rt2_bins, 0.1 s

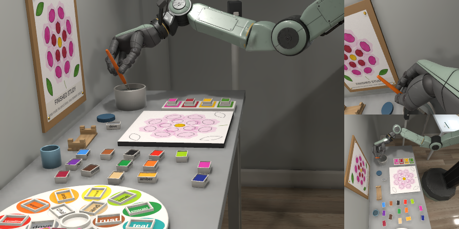R 873 4 126, 13 74 -66, 98 -18 -1, 6, tips 20 43 149, 31 67 150, 7 68 149, -14 52 68. Camera 356 1390 425, 25 -93 -29, -97 -24 -5

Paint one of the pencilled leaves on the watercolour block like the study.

0 127 134 128 128 128 128 255 128 128 128 128 128 128 128 128 128 128 128 128
